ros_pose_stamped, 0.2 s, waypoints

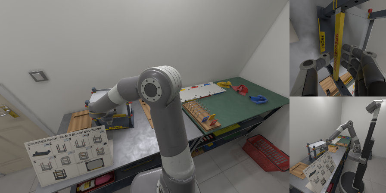R 580 283 185, 53 -6 -84, 84 -8 54, 24, tips 0 -24 175, 30 22 178, 0 23 178, -30 23 178. Base. Camera 23 138 805, 75 -17 -64, -22 -97 0
pose: {position: {x: 0.5804, y: 0.2833, z: 0.1854}, orientation: {x: 0.711, y: 0.645, z: 0.185, w: 0.209}}
gripper: {position: 0.0240}
thumb: {thumb_x: 0.0000, thumb_y: -0.0242, thumb_z: 0.1755}
index: {index_x: 0.0303, index_y: 0.0224, index_z: 0.1780}
middle: {middle_x: 0.0000, middle_y: 0.0231, middle_z: 0.1781}
ring: {ring_x: -0.0303, ring_y: 0.0228, ring_z: 0.1783}
base: {forward: 0.0000, left: 0.0000, turn_left: 0.000}

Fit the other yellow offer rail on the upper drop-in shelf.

pose: {position: {x: 0.5730, y: 0.2832, z: 0.1939}, orientation: {x: 0.713, y: 0.646, z: 0.181, w: 0.205}}
gripper: {position: 0.0236}
thumb: {thumb_x: 0.0000, thumb_y: -0.0247, thumb_z: 0.1756}
index: {index_x: 0.0303, index_y: 0.0228, index_z: 0.1775}
middle: {middle_x: 0.0000, middle_y: 0.0221, middle_z: 0.1781}
ring: {ring_x: -0.0303, ring_y: 0.0230, ring_z: 0.1778}
base: {forward: 0.0001, left: 0.0000, turn_left: -0.001}
